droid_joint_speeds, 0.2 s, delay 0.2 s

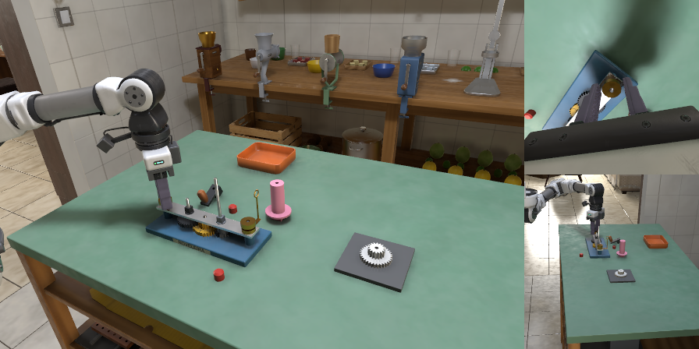R joints -55 98 74 128 74 98 153, 595 -62 60, 0 1 -100, 75 66 1, 35. Torso joints 567. Base. Camera 51 -495 458, 82 33 -47, 34 -94 -6

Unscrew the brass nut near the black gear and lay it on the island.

[0.00, 0.00, 0.00, 0.00, 0.00, 0.00, 0.00, 1.00, 0.000, 0.000, 0.000, 0.00]
